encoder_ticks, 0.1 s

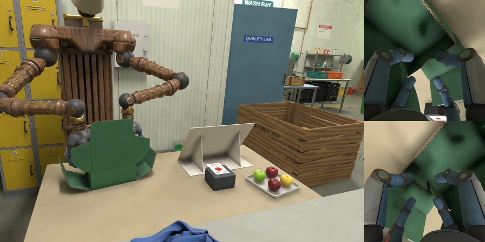R joints 38 64 -90 99 70 -91 57, 650 -87 105, -6 10 -99, 100 6 -5, 72, tips 0 -46 179, 46 0 179, 0 46 179, -46 0 179. L joints 43 78 -105 113 59 -78 80, 651 136 115, 23 1 -97, -97 -8 -23, 72, tips 0 46 179, 46 0 179, 0 -46 179, -46 0 178. Torso joints 375. Base. Camera 1842 -153 682, -86 42 -29, 42 91 5
2478,2776,1028,3172,2841,1017,2696,72,0,-46,179,46,0,179,0,46,179,-46,0,179,2538,2934,851,3334,2722,1159,2961,72,0,46,179,46,0,179,0,-46,179,-46,0,178,375,0,0,2048

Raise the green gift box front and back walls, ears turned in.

2487,2767,1023,3178,2830,1030,2691,75,0,-46,179,46,0,179,-1,49,180,-46,0,178,2539,2932,847,3336,2711,1161,2965,76,0,49,180,46,0,179,1,-46,179,-46,0,178,374,0,0,2048
